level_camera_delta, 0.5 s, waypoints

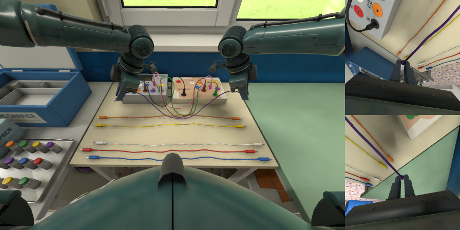R 272 305 370, 52 85 -2, 36 -20 91, 11. L -194 299 359, -52 85 0, 34 20 -92, 11. Base. Head 0 49. Camera 430, 0 75 66, 100 0 0

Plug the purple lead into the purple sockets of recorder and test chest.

R469459596532529551489 L568450574529471448489 B500500500 E500500
